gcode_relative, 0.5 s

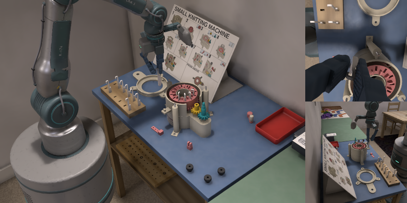R 466 0 219, 0 1 -100, 95 -31 0, 11. Base. Camera -309 -1098 1160, 43 64 -63, 79 -61 -8

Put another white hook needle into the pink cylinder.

G91 G1 X77.5 Y-91.9 Z8.7 A-0.2 B-0.2 C-11.4 S0.0
